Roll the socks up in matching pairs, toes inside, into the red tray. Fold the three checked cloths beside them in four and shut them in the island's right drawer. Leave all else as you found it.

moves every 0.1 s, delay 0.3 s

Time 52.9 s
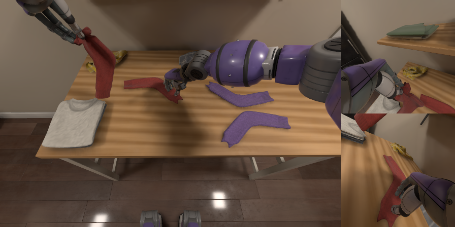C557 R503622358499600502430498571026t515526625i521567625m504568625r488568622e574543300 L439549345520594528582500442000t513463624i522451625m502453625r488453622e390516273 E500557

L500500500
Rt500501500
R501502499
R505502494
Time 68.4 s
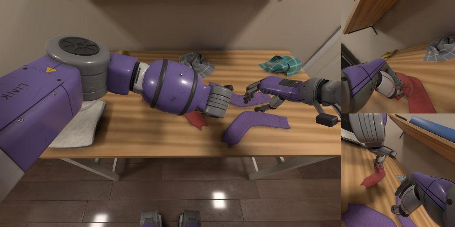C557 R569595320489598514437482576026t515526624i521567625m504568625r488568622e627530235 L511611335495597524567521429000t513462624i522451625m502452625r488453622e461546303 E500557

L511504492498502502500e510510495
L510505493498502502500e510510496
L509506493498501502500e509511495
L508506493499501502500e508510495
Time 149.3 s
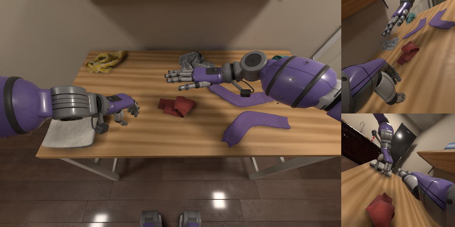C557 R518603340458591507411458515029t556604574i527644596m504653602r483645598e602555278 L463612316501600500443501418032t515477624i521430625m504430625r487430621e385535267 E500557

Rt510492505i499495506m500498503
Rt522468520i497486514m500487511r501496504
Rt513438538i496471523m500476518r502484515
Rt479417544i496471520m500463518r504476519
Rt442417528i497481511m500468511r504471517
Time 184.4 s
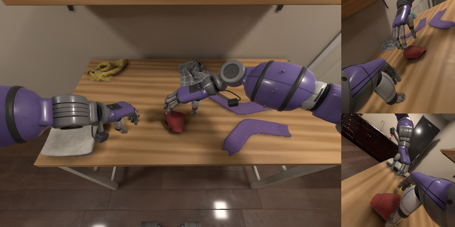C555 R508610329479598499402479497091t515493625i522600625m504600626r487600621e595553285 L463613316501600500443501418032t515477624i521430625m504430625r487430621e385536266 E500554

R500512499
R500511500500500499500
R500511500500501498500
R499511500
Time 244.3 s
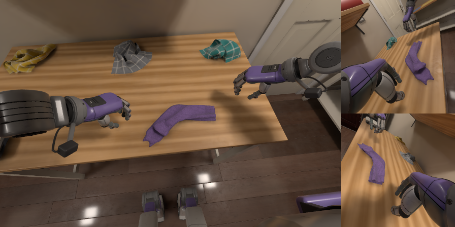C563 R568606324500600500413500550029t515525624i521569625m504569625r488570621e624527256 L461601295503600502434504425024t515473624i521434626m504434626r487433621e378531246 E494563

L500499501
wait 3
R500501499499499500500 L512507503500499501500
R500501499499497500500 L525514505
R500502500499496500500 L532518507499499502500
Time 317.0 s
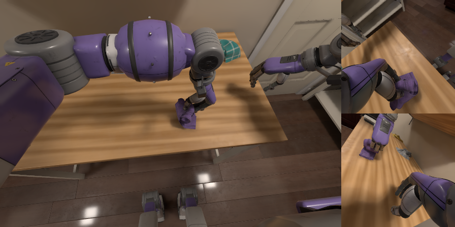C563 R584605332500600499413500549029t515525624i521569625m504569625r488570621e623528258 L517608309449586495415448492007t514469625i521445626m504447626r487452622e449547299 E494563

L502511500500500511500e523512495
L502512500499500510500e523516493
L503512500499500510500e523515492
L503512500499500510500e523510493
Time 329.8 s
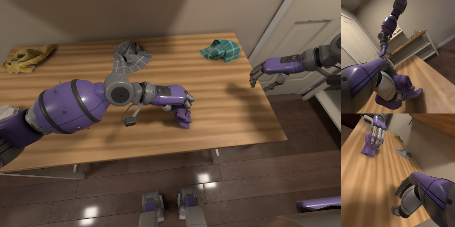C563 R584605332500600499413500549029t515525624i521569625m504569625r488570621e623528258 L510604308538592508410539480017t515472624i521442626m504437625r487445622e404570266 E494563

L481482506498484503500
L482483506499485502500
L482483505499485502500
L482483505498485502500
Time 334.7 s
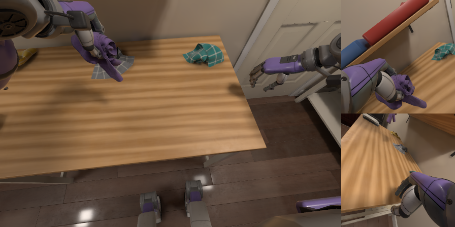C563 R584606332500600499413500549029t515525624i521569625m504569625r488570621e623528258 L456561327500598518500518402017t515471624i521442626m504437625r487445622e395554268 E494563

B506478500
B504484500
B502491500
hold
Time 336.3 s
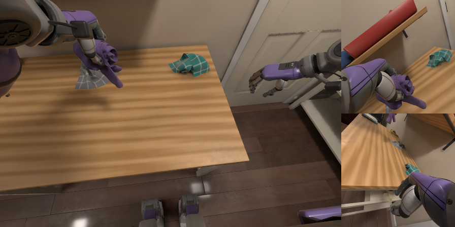C557 R585607330500600499413500550029t515525624i521569625m504569625r488570621e623529256 L457562325500598518500518402017t515471624i521442626m504437625r487445622e395555267 E495557

E507390
E505420
hold
hold
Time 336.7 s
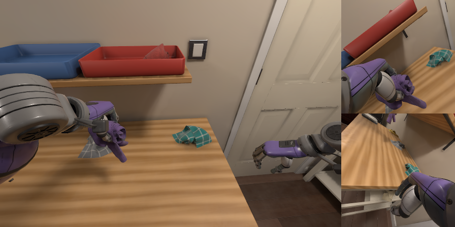C529 R588617323500600499415500553029t515525624i521569625m504569625r488570621e624539247 L460572322501598518497518402017t515471624i521442626m504437625r487445622e396565266 E497529

hold
hold
hold
hold
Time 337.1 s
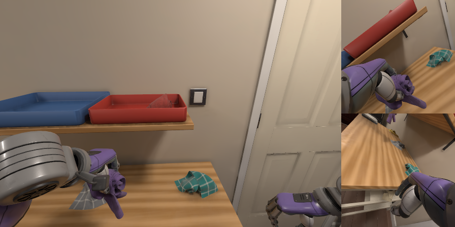C520 R589621321500600499416500554029t515525624i521569625m504569625r488570621e624543245 L461576322501598518496518402017t515471624i521442626m504437625r487445622e397569266 E497520

hold
L499483503499499500500
L498466506499497500500e505477518
L499456507499497500500e503462520
L499458507499497500500e500456515
L498457507499497500500e501455512
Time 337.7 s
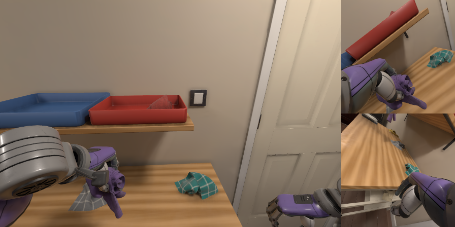C520 R589621321500600499416500554029t515525624i521569625m504569625r488570621e624543245 L461569323501599517497517401017t515471624i521442626m504437625r487445622e398565270 E497520

L497458507499496500500e502455509
L498458507499496500500e502457506
L498458507499497500500e503457503
L499458506500498500500e501459499
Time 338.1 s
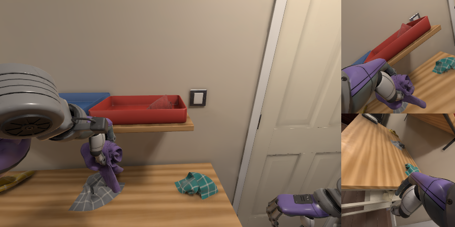C520 R589621321500600499416500554029t515525624i521569625m504569625r488570621e624543245 L460551326500599515502515401017t515471624i521442626m504437625r487445622e398546275 E497520

L499459505502500500500e501462496
Re500501500 L499460503504500500500e501464493
L499459503504500500500e503464492
L500461503504500500500e506470495
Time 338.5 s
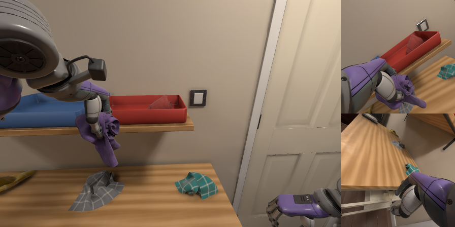C520 R589621321500600499416500554029t515525624i521569625m504569625r488570621e624543245 L459534328499599515505515401017t515471624i521442626m504437625r487445622e399529276 E497520

L500463505504500500500
L499470512505500500500
L499479519506500500500
L499483523508500500500
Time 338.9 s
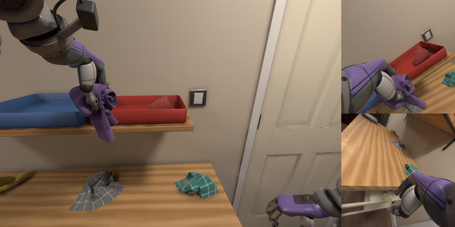C520 R589621321500600499416500554029t515525624i521569625m504569625r488570621e624543246 L459518330499598521505521402017t515471624i521442626m504437625r487445622e401517274 E497520

L499485521507500501500
L499490513505500501500
hold
hold
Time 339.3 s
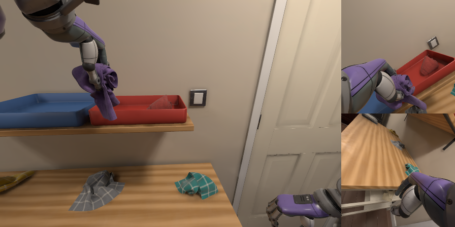C520 R589621321500600499416500554029t515525624i521569625m504569625r488570621e624543245 L459510339498596529505529405017t515471624i521442626m504437625r487445622e405515276 E497520

hold
hold
hold
hold
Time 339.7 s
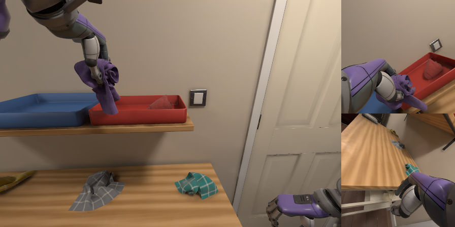C520 R589621321500600499416500554029t515525624i521569625m504569625r488570621e624543245 L458509340498595531505531405017t515471624i521442626m504437625r487445622e405515276 E497520

hold
hold
L500500511
L499500522501500500500
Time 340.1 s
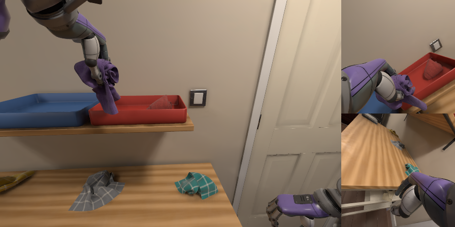C520 R589621321500600499416500554029t515525624i521569625m504569625r488570621e624543245 L458509340498595531505531405017t515471624i521442626m504437625r487445622e405515276 E497520

L499501527502500500500
L499501527
L500501526502500500500
L499501526502500500500e508498505
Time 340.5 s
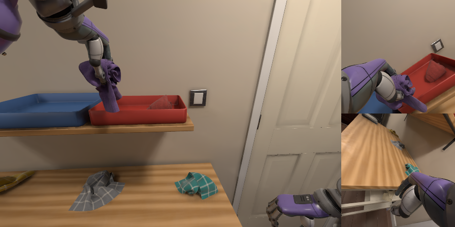C520 R589621321500600499416500554029t515525624i521569625m504569625r488570621e624543245 L458509347498595532505532405017t515471624i521442626m504437625r487445622e407515278 E497520

L499501526503500500500
L499500526
L499500526502500500500
L499501526502500500500
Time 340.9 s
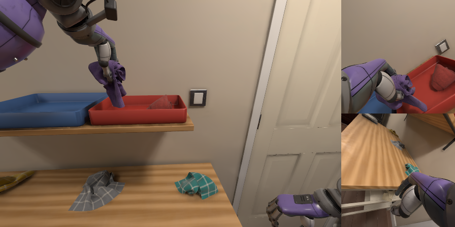C520 R589621321500600499416500554029t515525624i521569625m504569625r488570621e624543245 L458509358498594534505534406017t515471624i521442626m504437625r487445622e411515280 E497520

L499500526503500500500
L499500526
L499501526502500500500
L499502525503499500500
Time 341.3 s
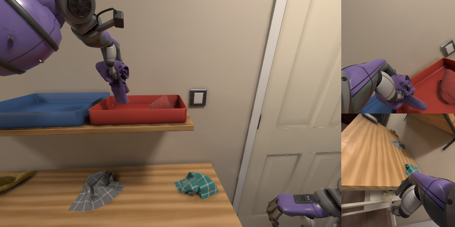C520 R589621321500600499416500554029t515525624i521569625m504569625r488570621e624543245 L457509369498593537505537407017t515471624i521442626m504437625r487445622e416515284 E497520

L500507520
L500513515502500500500
L499517513502500500500
L499518512502500500500
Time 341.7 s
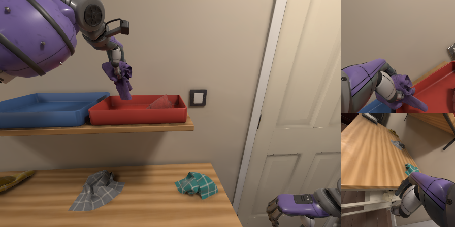C520 R589621321500600499416500554029t515525624i521569625m504569625r488570621e624543245 L457510379498592539505539408017t515471624i521442626m504437625r487445622e421516287 E497520

L499518513502500500500
L499518511502500500500e497508501
L500520504
L500521496
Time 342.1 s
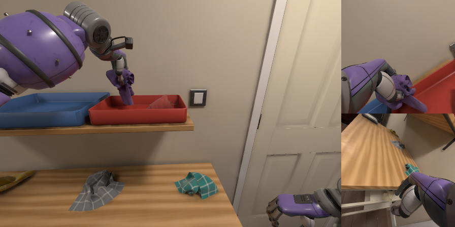C520 R589621321500600499416500554029t515525624i521569625m504569625r488570621e624543245 L457517385498591541505541409017t515471624i521442626m504437625r487445622e421521288 E497520

L500515495
hold
hold
hold
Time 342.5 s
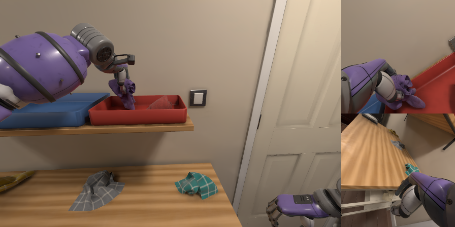C520 R589621321500600499416500554029t515525624i521569625m504569625r488570621e624543246 L457525385498591542505542410017t515471624i521442626m504437625r487445622e418525288 E497520

hold
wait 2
L500502494
L501505488499500500500
L500506485
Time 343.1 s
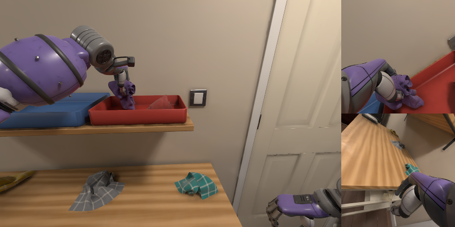C520 R589621321500600499416500554029t515525624i521569625m504569625r488570621e624543245 L457525385498591542505542409017t515471624i521442626m504437625r487445622e418525288 E497520

L500506486498500500500
L501507488498500500500
L501508489497500500500
L501508490496500500500
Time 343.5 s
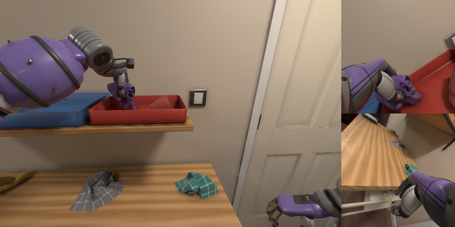C520 R589621321500600499416500554029t515525624i521569625m504569625r488570621e624543245 L457527380498591541505542409017t515471624i521442626m504437625r487445622e414527286 E497520

L500508490496500500500
L500508491497500500500
L500508491496500500500
L501508490494500499500
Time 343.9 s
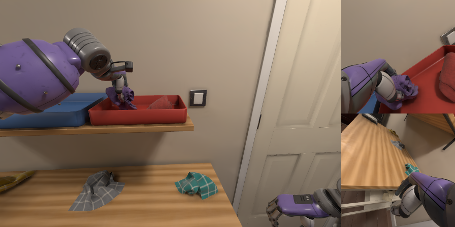C520 R589621321500600499416500554029t515525624i521569625m504569625r488570621e624543245 L457530375498593537505537407017t515471624i521442626m504437625r487445622e412528285 E497520

L501510489492500499500
L501511489492500500500
L501510491492500500500
L501506494
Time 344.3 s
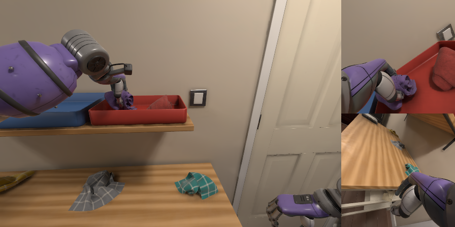C520 R589621321500600499416500554029t515525624i521569625m504569625r488570621e624543245 L458534371499595531505531405017t515471624i521442626m504437625r487445622e411528285 E497520

L500503498
L500501500499500500500e500496499
hold
L500499500
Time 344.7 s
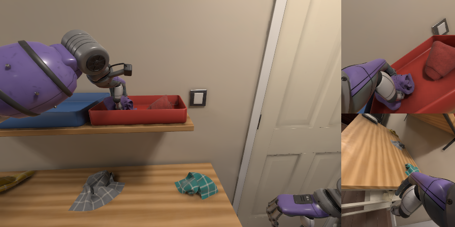C520 R589621321500600499416500554029t515525624i521569625m504569625r488570621e624543245 L458537367499597523505523403017t515471624i521442626m504437625r487445622e411529285 E497520

hold
hold
hold
hold
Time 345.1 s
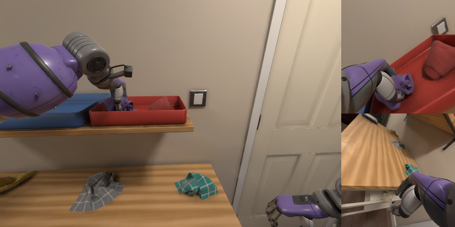C520 R589622321500600499416500554029t515525624i521569625m504569625r488570621e624543246 L458538368499598522505522403017t515471624i521442626m504437625r487445622e411528285 E497520

L500500502496500500500
L500500505491500499500
L500500506488500499500
L500500506488500500500
L500500505488500500500
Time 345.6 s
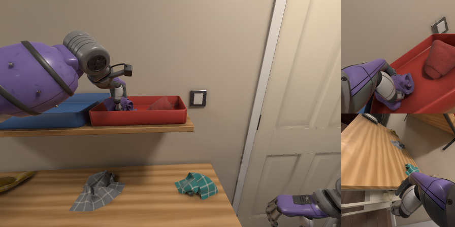C520 R589622322500600499416500554029t515525624i521569625m504569625r488570621e624543246 L458538369499599516505516401017t515471624i521442626m504437625r487445622e413527286 E497520

L500500505488500499500
L500500506488500499500
L500501506489500500500
L500500506489500500500
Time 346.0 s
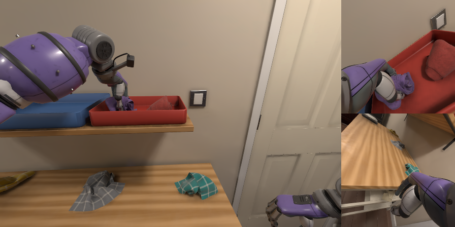C520 R589622322500600499416500554029t515525624i521569625m504569625r488570621e624543246 L458539370500600498505498400017t515471624i521442626m504437625r487445622e422523290 E497520

L499500505489500500500
L500500503493500500500
hold
L499500500
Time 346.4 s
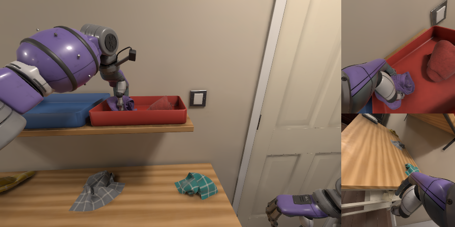C520 R589622322500600499416500554029t515525624i521569625m504569625r488570621e624543246 L458539372501598482505481402017t515471624i521442626m504437625r487445622e436518293 E497520

hold
hold
hold
L500500501503500500500
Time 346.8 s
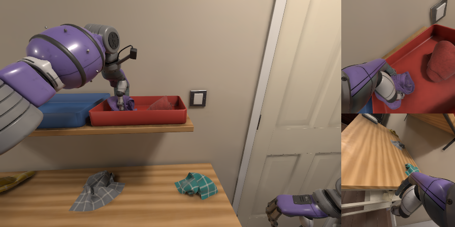C520 R589622322500600499416500554029t515525624i521569625m504569625r488570621e624543246 L458539372501598479505479402017t515471624i521442626m504437625r487445622e439517293 E497520

L500500501506500500500t500503501i500496501m500496501r500495501
L499500500507500500500t500515501i500481502m500484501r499479502
L499499500507500500500t500525500i500473501m500478501r500467500
L500498501508500500500t500523499i500473499m500477499r501474499
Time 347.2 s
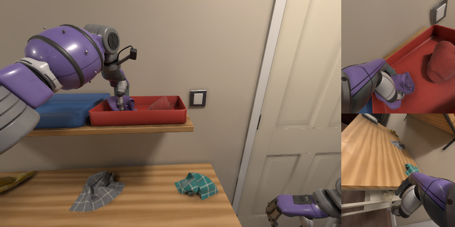C520 R589622322500600499416500554029t515525624i521569625m504569625r488570621e624543246 L457539372501599484505484401019t515472625i521441626m504436626r487444622e435518293 E497520

L500499501507500500500i500483498m500485499
L500500501505500500500r500491499
Lr500494499
L500500501
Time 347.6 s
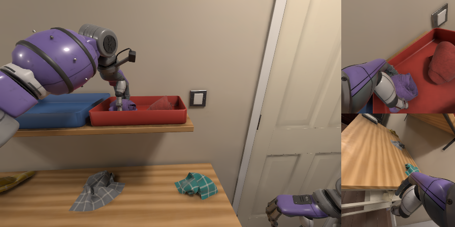C520 R589622322500600499416500554029t515525624i521569625m504569625r488570621e624543246 L457538373500600494505494400073t515498625i521410626m504409626r488412623e428521291 E497520

L501500502
hold
L500500502501500500500
L499500502
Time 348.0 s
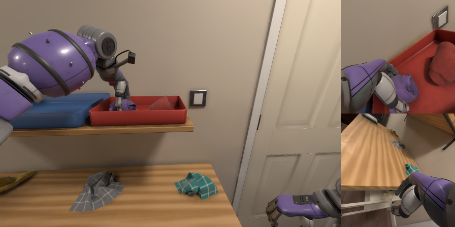C520 R589622322500600499416500554029t515525624i521569625m504569625r488570621e624543246 L457538373500600496505496400077t515500624i521407626m503407626r488406622e427522291 E497520

L499500502
hold
L500500501
L500500502
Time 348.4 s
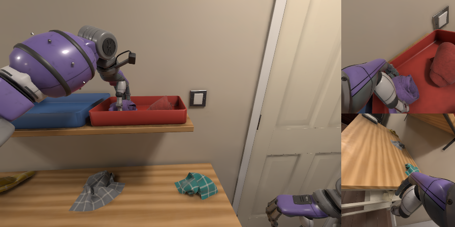C520 R589622322500600499416500554029t515525624i521569625m504569625r488570621e624543246 L457538374500600497505497400077t515500624i521407626m503407626r488406622e427522291 E497520

L500500502
L500500502
L500500502501500500500
hold
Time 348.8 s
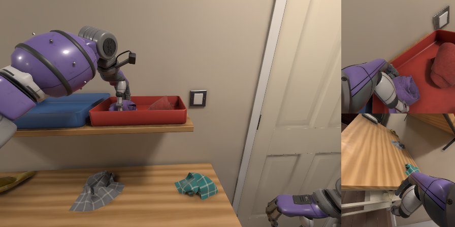C520 R589622322500600499416500554029t515525624i521569625m504569625r488570621e624543246 L457538375500600497505497400077t515500624i521407626m503407626r488406622e428522292 E497520

L500500501
hold
hold
hold
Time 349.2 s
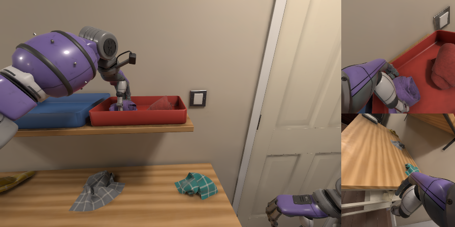C520 R589622322500600499416500554029t515525624i521569625m504569625r488570621e624543246 L457538376500600498505498400077t515500624i521407626m503407626r488406622e428522292 E497520

hold
L500491499
L500482499501500500500
L501477498502500500500
L500478497502500500500
L500479493502500501500
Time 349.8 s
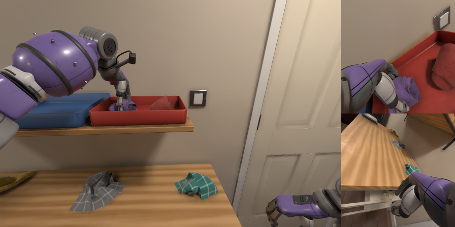C520 R589622321500600499416500554029t515525624i521569625m504569625r488570621e624543246 L457536376500600498505498400077t515500624i521407626m503407626r488406622e430520291 E497520

L500479488503500501500e492490494
L500479486504500500500e487491492
L500481486503500500500
L501487491502500500500
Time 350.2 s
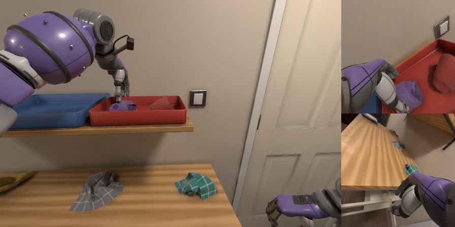C520 R589622321500600499416500554029t515525624i521569625m504569625r488570621e624543246 L458527374500600501505501400077t515500624i521407626m503407626r488406622e429515290 E497520

hold
hold
hold
L502500483
